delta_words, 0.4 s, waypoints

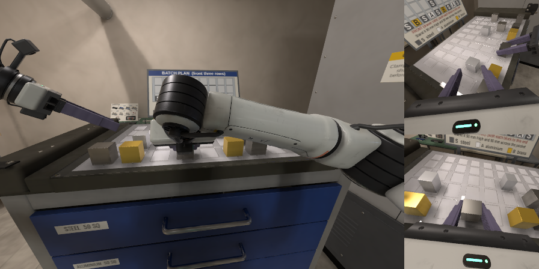R -53 173 392, -10 58 81, 99 0 13, 50. L -274 103 398, 60 57 56, 69 0 -73, 60. Base. Head 2 19. Camera 447, 0 33 95, 100 0 0

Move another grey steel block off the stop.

R left 1 up 23 near 1 close 10 L right 0 B500500500 E500500
